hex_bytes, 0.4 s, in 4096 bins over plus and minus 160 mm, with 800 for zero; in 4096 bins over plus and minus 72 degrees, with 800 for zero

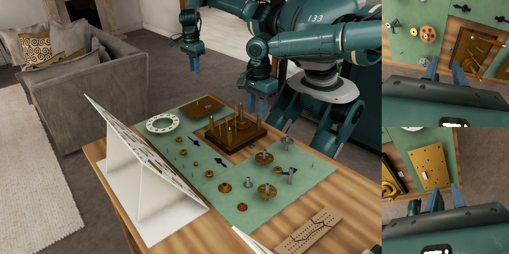R -30 452 1089, 1 100 0, -56 0 83, 28. L 159 465 739, -1 100 0, -56 -1 83, 32. Base. Camera 621, -6 56 83, 99 10 0

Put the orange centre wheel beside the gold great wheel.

800800800800800800BF391F548A858067FD800B47800800800
